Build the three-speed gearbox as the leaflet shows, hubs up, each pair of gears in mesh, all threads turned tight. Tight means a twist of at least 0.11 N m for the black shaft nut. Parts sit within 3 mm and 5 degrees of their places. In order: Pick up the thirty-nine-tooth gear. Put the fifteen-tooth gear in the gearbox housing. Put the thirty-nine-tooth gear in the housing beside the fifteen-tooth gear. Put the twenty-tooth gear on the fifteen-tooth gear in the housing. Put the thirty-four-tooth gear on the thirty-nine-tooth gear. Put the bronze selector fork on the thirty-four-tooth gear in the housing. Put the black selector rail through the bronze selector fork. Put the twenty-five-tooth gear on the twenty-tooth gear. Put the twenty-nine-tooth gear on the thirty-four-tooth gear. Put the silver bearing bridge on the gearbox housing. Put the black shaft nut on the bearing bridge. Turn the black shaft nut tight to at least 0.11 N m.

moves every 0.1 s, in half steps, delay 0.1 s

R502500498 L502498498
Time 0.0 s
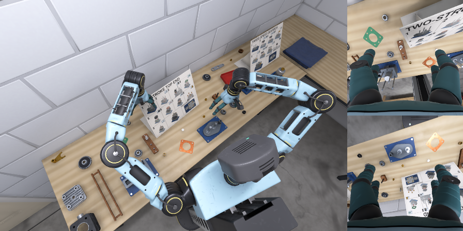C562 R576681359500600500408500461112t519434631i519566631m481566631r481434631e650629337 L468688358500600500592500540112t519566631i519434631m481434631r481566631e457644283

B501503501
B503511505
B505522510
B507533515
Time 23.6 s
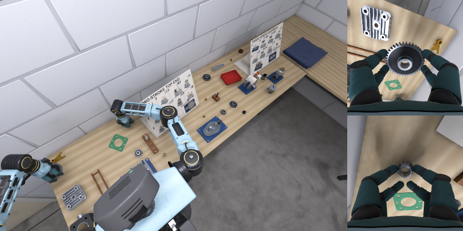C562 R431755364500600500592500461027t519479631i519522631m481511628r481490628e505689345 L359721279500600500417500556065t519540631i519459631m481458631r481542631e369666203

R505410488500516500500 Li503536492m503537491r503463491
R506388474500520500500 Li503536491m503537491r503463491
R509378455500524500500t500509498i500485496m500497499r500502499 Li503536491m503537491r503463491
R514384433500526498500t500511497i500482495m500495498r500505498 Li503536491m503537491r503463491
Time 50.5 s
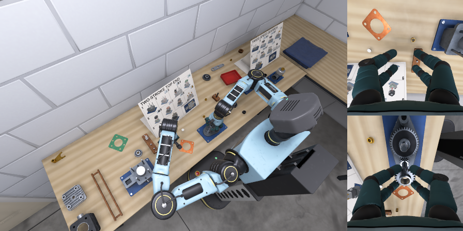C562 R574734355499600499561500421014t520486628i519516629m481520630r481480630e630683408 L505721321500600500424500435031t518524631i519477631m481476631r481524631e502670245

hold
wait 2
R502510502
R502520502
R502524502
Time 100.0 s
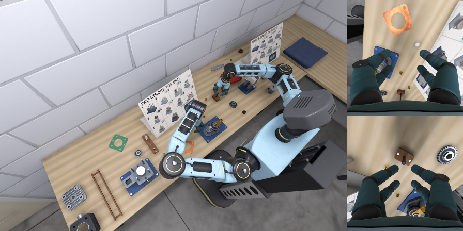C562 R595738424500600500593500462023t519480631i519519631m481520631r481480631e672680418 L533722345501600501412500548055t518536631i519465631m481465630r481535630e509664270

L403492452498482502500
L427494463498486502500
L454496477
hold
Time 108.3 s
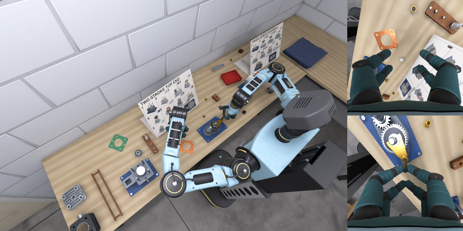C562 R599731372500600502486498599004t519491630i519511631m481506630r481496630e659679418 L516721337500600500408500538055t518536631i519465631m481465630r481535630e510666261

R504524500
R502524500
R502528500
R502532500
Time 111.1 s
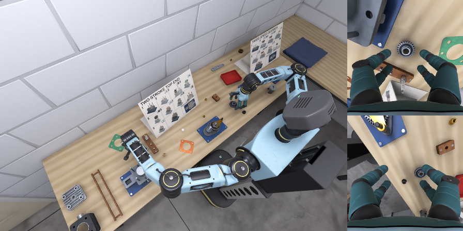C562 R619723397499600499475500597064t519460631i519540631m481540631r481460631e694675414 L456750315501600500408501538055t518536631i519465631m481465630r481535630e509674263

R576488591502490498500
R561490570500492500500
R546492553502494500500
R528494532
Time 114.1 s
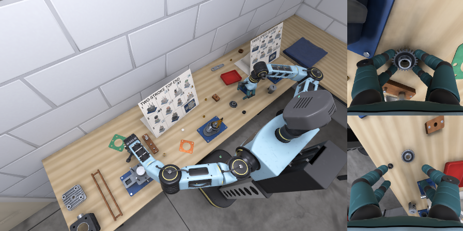C562 R630721412499600500469500595064t519460631i519540631m481540631r481460631e707674407 L457762316500600500408500538036t519525630i519474631m481476630r481523630e508678267

L504470498
L504468500
L502476500
hold
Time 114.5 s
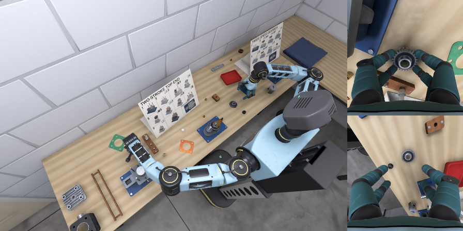C562 R631721411499600500469500595064t519460631i519540631m481540631r481460631e707674407 L457758316500600500407500538036t519525630i519474631m481476630r481523630e509677265

hold
hold
hold
L504476500500502500500
L510454501500504500500
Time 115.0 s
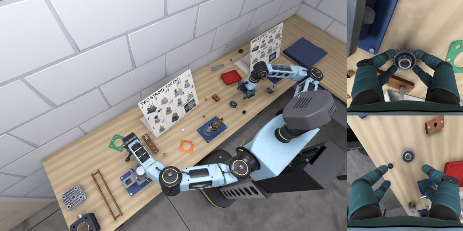C562 R631721411499600500469500595064t519460631i519540631m481540631r481460631e707674407 L457757316500600500408500538036t519525630i519474631m481476630r481523630e509677265

L524428506500508500500
Re498500504 L543412513500510500500e508470467
L574410523500514500500
L602416533500516500500
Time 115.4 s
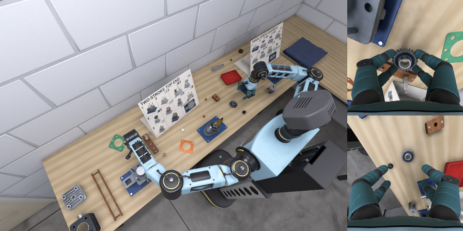C562 R631721411499600500469500595064t519460631i519540631m481540631r481460631e707674407 L462745318500600500410500543036t519525630i519474631m481476630r481523630e510673259

L629434542500518500500
L645450549500518498500
L658468552498518498500
L662478554500518498500
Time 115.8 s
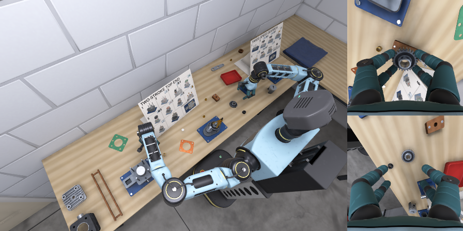C562 R631721411499600500469500595064t519460631i519540631m481540631r481460631e707674407 L483736325499600500414499551036t519525630i519474631m481476630r481523630e511671254

L664486554500518498500e495488520
L666488553500520498500
L666488555500520498500
L666488553500520496500
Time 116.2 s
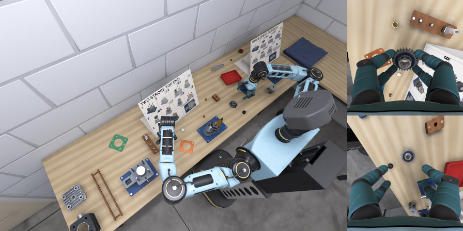C562 R631721412499600500469500595064t519460631i519540631m481540631r481460631e707674407 L509734334499600500420499560036t519525630i519474631m481476630r481523630e510670258

L666490553500518496500t499481494i501533485m501530486r501471487
L666490553500518496500e488476601
Re498494500 L666492553500520498500e494472619
L666490553500520498500e500470628
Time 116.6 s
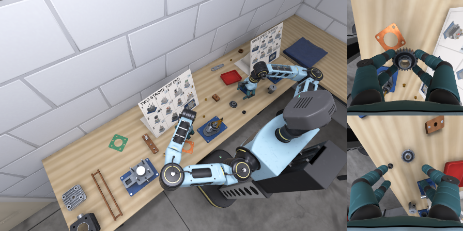C562 R631721412499600500469500595064t519460631i519540631m481540631r481460631e707674407 L534732343499600500427500568036t519526630i519474631m481476630r481523630e508666272

L666492551500520498500e511476640
L660494550500518496500e523482643
L645500545500516496500e531486632
L627504538500514496500
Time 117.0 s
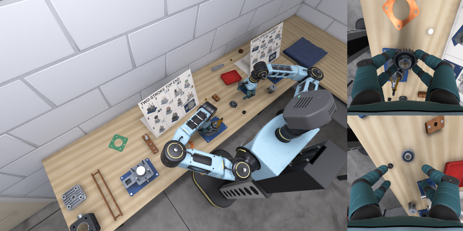C562 R631721412499600500469500595064t519460631i519540631m481540631r481460631e707674407 L559731351499600499434500575036t519526630i519474631m481476630r481523630e511662294

L598512530500512498500
L569516520
L541514511
L520508505502502498500
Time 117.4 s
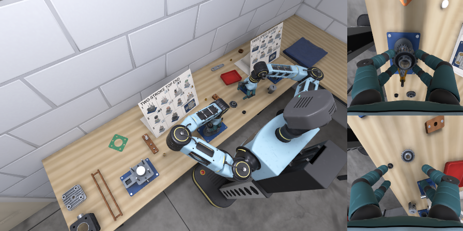C562 R631721412499600500469500595064t519460631i519540631m481540631r481460631e707674407 L572733356500600499438501578036t519526630i519474631m481476630r481523630e516663307

L508502499
hold
hold
hold
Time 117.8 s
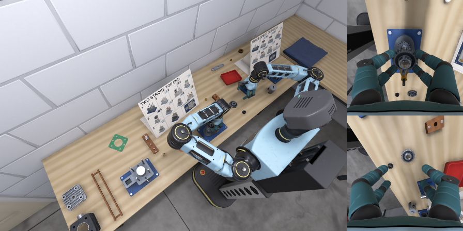C562 R631721412499600500469500595064t519460631i519540631m481540631r481460631e707674407 L573734356500600499438501579036t519526630i519474631m481476630r481523630e516663308

hold
hold
hold
L498498496
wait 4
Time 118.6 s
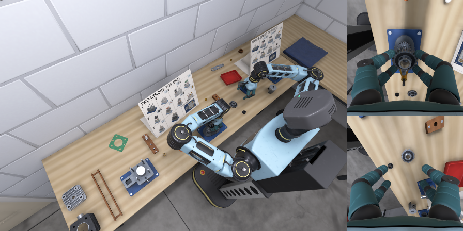C562 R631721412499600500469500595064t519460631i519540631m481540631r481460631e707674407 L573734356500600499438501579036t519526630i519474631m481476630r481523630e516663307

L504510496i501533485m501530486r501471487
L506520496i501533485m501530486r501471487
L506526494i501533485m501530486r501471487
L504526496i501533485m501530486r501471487
L502526496i501533485m501530486r501471487
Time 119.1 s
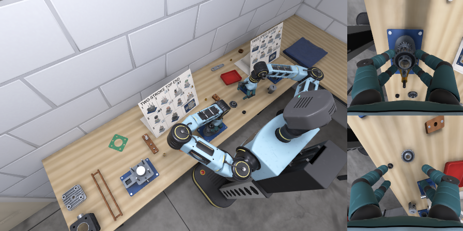C562 R631721412499600500469500595064t519460631i519540631m481540631r481460631e707674407 L574737355500600499438501579036t519526630i519474631m481476630r481523630e516665308

L500528496i501533485m501530486r501471487
L500532498i501533485m501530486r501471487
L500536498i501533485m501530486r501471487
L500532498i501533485m501530486r501471487
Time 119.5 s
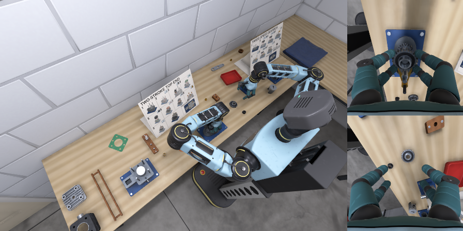C562 R631721412499600500469500595064t519460631i519540631m481540631r481460631e707674407 L574742355500600499438501579036t519526630i519474631m481476630r481523630e516667309

L500526498i501533485m501530486r501471487
Lt499481494i501533485m501530486r501471487
Li501533485m501530486r501471487
Li501533485m501530486r502471487
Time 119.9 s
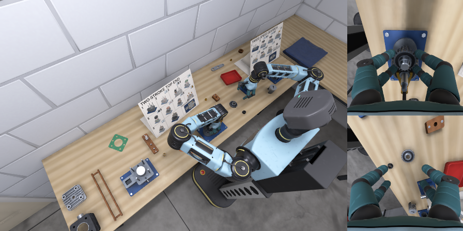C562 R631721412499600500469500595064t519460631i519540631m481540631r481460631e707674407 L574746355500600499438501579036t519526630i519474631m481476630r481523630e516669310

Li501533485m502530486r502471487
Li502533485m502530486r502471487
Li502533485m502530486r502471487
R500502498 Lt500486496i501526490m501523491r501477491
R500516502 Lt500495499i500509498m500508498r500492498
R498534506 Lt500501500i500499500m500499500r500501500
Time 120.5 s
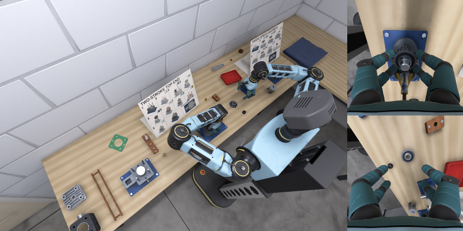C562 R631722412499600500469500595064t519460631i519540631m481540631r481460631e707674407 L574746355500600499438501579037t519526630i519474631m481476630r481524630e516669310

R497556512 Lt500503500i500497500m500497500r500503500
R495574514 Lt500505500i500495500m500495500r500504500
R497590512 L500488498t500508500i500493500m500491500r500509500
R499600508500500500500 L500474496t499508501i500493500m500490501r500510501
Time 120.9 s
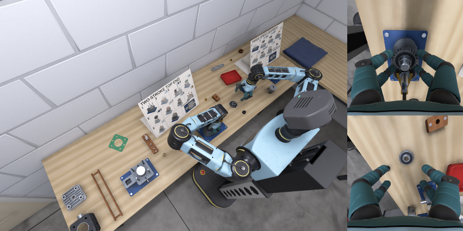C562 R630733414499600500470500595064t519460631i519540631m481540631r481460631e707676407 L574746355500600499438501579047t519532630i519469631m481471630r481529630e516669310

R498602502 L500454496t500504501i500496500m500494501r500507501e499470492
R500598500 L498438494t500500501i500499500r500503500e497462486
R500582498 L489416491
R500564498 L477400483m500501500
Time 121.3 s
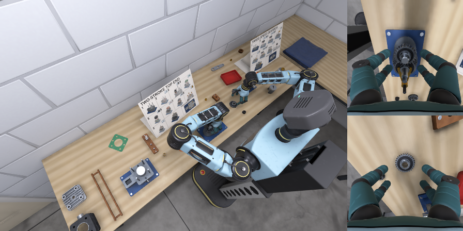C562 R630748415500600499469501595064t519460631i519540631m481540631r481460631e705680408 L573737355500600500438500579054t519535631i519465631m481465631r481535631e516664307

R500538496 L456400471
R500518496 L433410456
L406430442500502502500
L383448427
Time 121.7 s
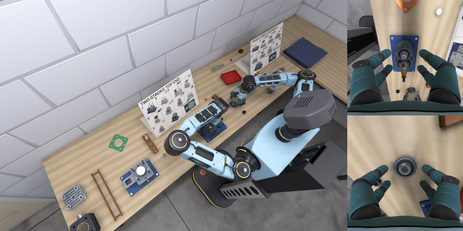C562 R630753415499600499469500595064t519459631i519540631m481540631r481460631e705681408 L564722350500600500438500579053t519535631i519465631m481465631r481535631e511659294

L368460418e480514339
L360466413e493522332
L358468413
L362470415
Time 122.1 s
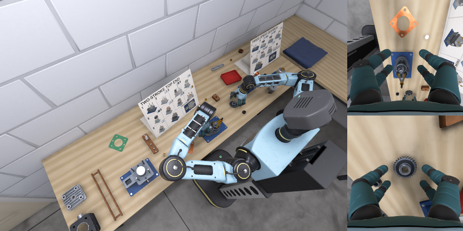C562 R630753415499600500469500595064t519459631i519540631m481540631r481460631e705681408 L542716337500600501439500579053t519535631i519465631m481465631r481535631e509662268

L375474420
L389478429
L412482444
L433486458
